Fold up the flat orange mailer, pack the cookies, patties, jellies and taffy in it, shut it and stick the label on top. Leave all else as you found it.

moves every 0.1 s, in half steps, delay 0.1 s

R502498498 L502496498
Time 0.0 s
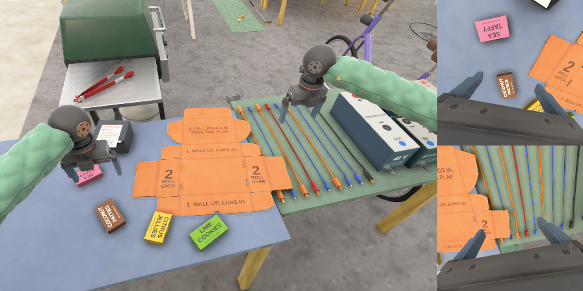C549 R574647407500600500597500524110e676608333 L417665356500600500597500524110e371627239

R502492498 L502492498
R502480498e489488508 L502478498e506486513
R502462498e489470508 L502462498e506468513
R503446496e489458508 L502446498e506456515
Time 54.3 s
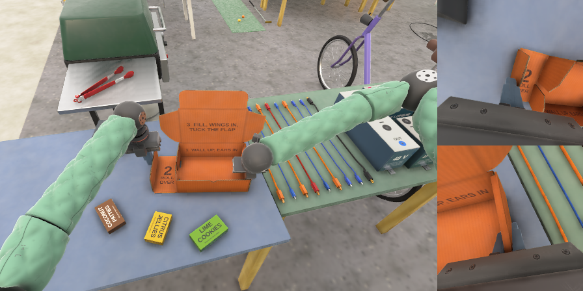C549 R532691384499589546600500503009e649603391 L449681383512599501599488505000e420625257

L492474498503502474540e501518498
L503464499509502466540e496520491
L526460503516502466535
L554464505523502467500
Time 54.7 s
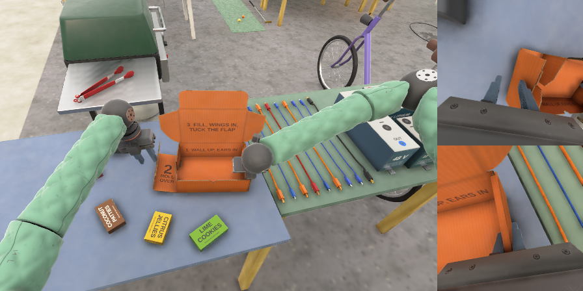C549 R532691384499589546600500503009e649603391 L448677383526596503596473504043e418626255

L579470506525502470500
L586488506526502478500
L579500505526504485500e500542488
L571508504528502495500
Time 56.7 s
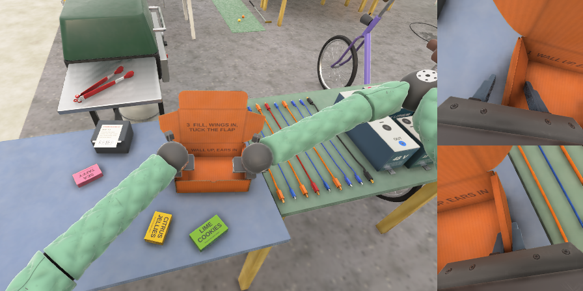C549 R532691384498589546600500504009e649603391 L473687383498587550600500505060e414634245

R502512505511502501526 L498498499500500500460
L498498499500502500460
L498496499500502500460
L498494499502500501460
L496492498501498503479
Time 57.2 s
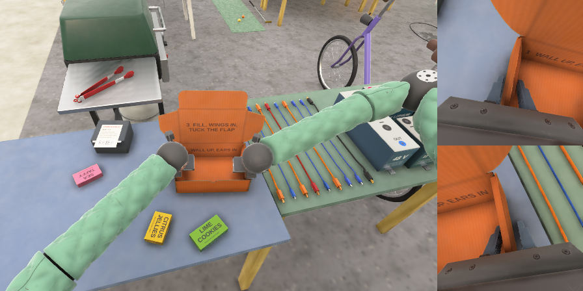C549 R532691385498589546600500504035e649603391 L473687383499587550600499504021e414634245

R504514502 L494492499
L496490500
R504508502 L503494499
R503480504508500498500 L503506499
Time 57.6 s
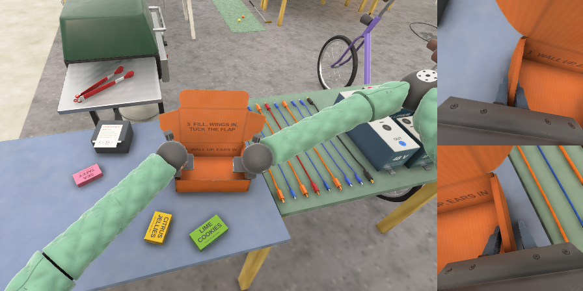C549 R532691385498588547600501503035e649603391 L472687383497587550600500505010e414634245

R503448504 L503520499
R501422503506498501500 L502524496
R502414501 L501524494500500500500e505512507
R501416503e502460492 L502532496
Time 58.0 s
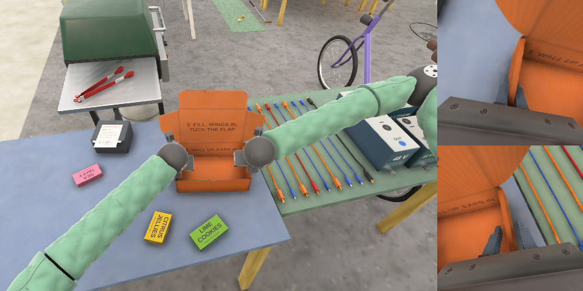C549 R533681386498587549600500504035e650599391 L472689384497586551600500505009e414635245

R499424502 L502534496
R499452502501500498500 L502540496
R499478502 L501544498
L501542498
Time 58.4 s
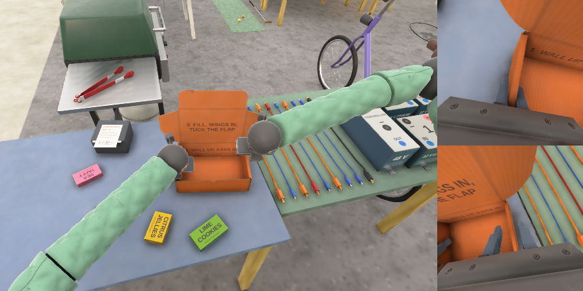C549 R533668386498587550600500504035e653591389 L472690383497587549600500505010e414635245

R498498499 L502538501
R498498499
hold
hold
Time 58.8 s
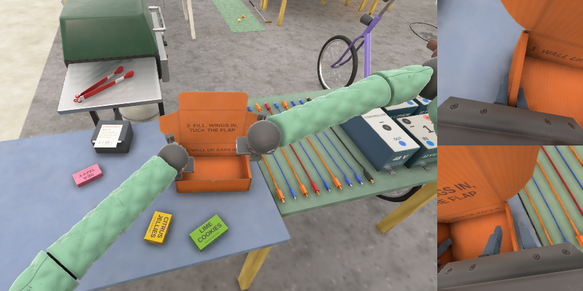C549 R532668386498587550600500504035e652591389 L472691383497588548600501505009e415635246

R489488471494512503540 L502524501507500499540
R477480442487524507540 L502514501507500499540
R472484423485530507540 L501506503507500499540
R472492418483532507540 L501500503507500499540
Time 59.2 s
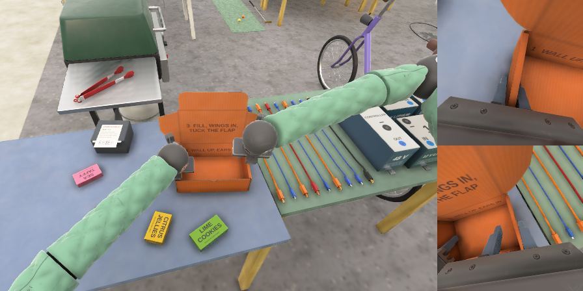C549 R529666379501589545600503494045e648591389 L472691383497588547600500505026e415635246

R469496415482534508528e436508504 L501496503507500499540
R468496416482534508500e439508503 L502486501506500501532
R470498417482534508500e442512502 L501450498504500500500
R470498417482534508500 L501408498
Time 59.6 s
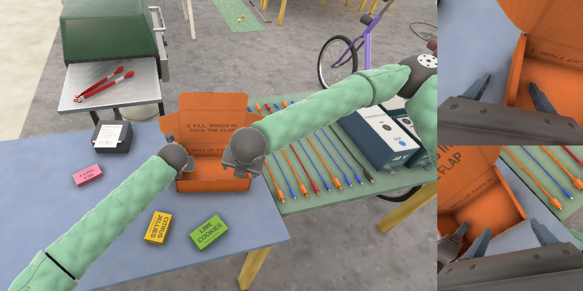C549 R522666361505595531594506466084e634592390 L472687384498587549600500505083e414634245

R471496416482534508500 L493384492500498500500e496448503
R470496417482532508500 L485396481494494499500e495450497
R468498417481534510500 L459424459489484496500e491460484
R465500417481534510500 L435460439481476492500e483478461
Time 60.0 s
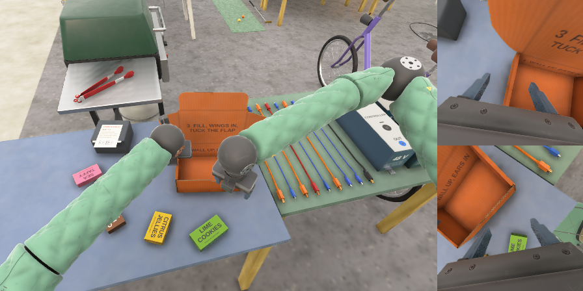C549 R516665345505598519584506447084e626594390 L470668381497588547600499508083e413625244

R467500418482532508500 L421488427478472490500e483492456
R466502420482532508500 L419494426476470489500
R472518430485530507500 L422500426475470491500
R478530440485524506500 L420500425475470491500e486494458
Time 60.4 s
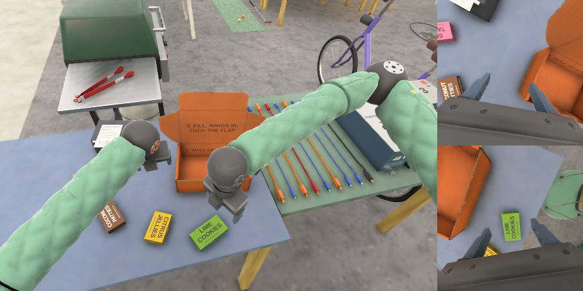C549 R509666329502600505569502428084e617597390 L454665366495594533596495528083e409620234

R488522464491514504500 L424498427477472492500e486488458
R495510484496506503500 L423496424477470492500
R500500496499502502500 L423494424477470492500
L424500427475470491500
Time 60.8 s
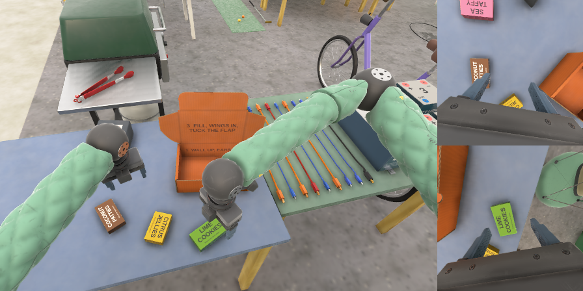C549 R506670323500600500562500422084e612602389 L437666351496599516587496549083e405618222

L434516437479476493500
L446528448482480495500e496510482
L470522468489488496500e499506497
L488508484494494499500
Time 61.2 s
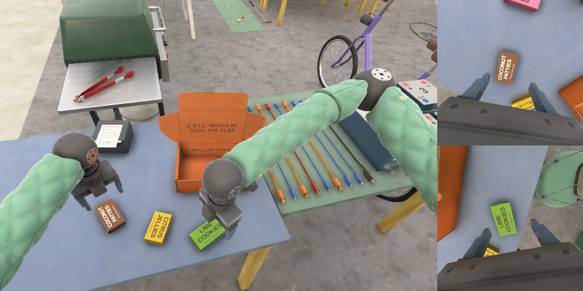C549 R506670323500600500562500422084e612602389 L424670339500600501578499563083e403619214

L500500496
hold
hold
hold
hold
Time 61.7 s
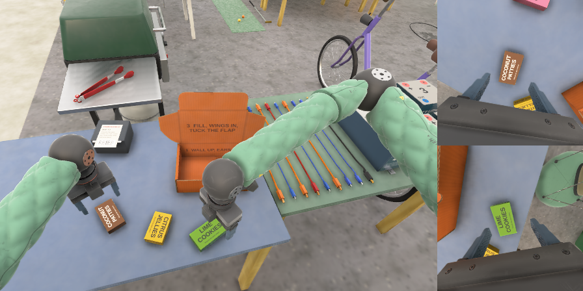C549 R506670323500600500562500422084e612602389 L423670338500600500577500564083e403619212

hold
R507498499 L506496501
hold
hold
hold
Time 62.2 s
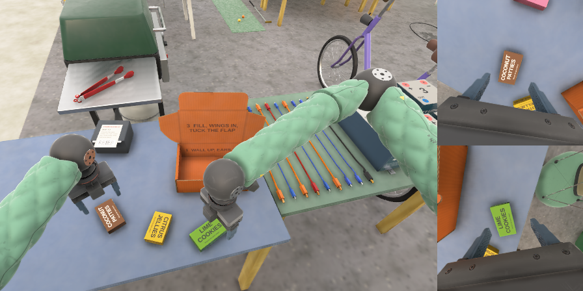C549 R507670323500600500562500422084e613602389 L423670338500600500577500564083e403619213

L502534501
L504570502500502500500
L506582501
L504572500e504532514
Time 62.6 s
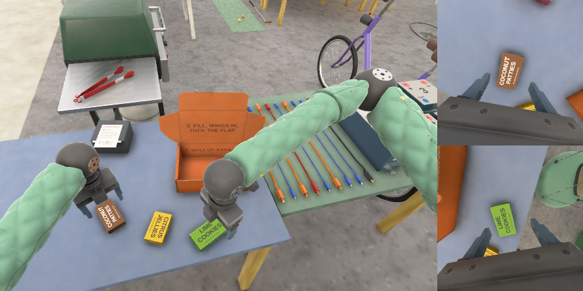C549 R507670323500600500562500422084e613602389 L423680338500600500578500563083e403622213

L504558500
L503546499
L503528499
L503510499
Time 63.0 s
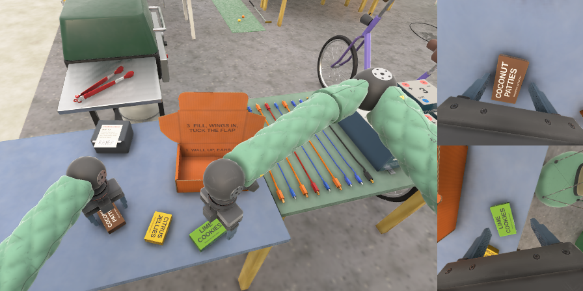C549 R507670323500600500562500422084e613602389 L424692338500600500578500563083e404627214

hold
L503496499
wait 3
L503498499502500501469
hold
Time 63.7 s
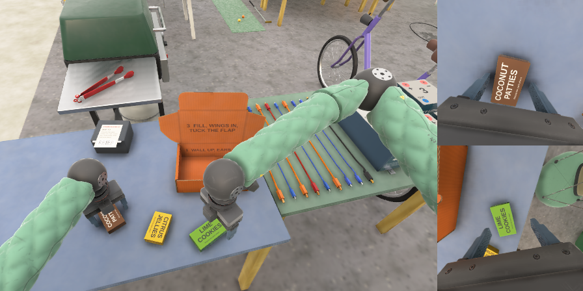C549 R507670323500600500562500422084e613602389 L424693338500600500578500563083e404628213

L503498499
L502498501
hold
hold
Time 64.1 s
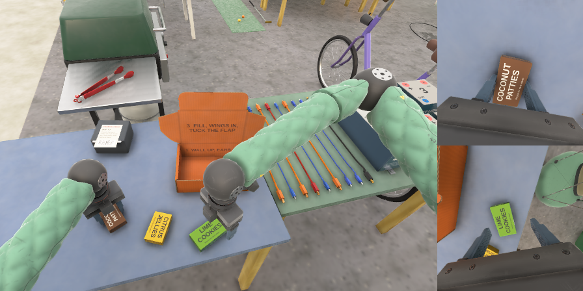C549 R507670323500600500562500422084e613602389 L424693338500600501578500563054e404628213

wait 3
L503454499
L503408499e500468509
L504380500500502500500e500456509
L511382501e502460517
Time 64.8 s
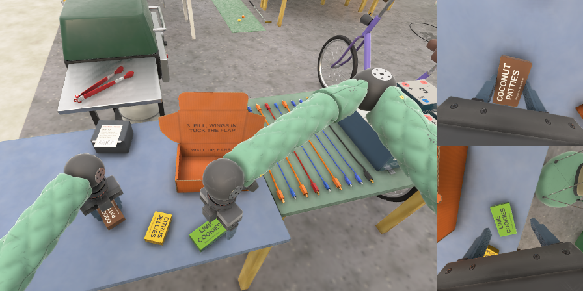C549 R507671323500600500562500422084e613602389 L423685338500600501578500563054e403625213

L532402517500508500500e506470540
L556426535500514500500e512476557
Re496508500 L580460550497520501500e521488578
L592482557497524501500e523496588
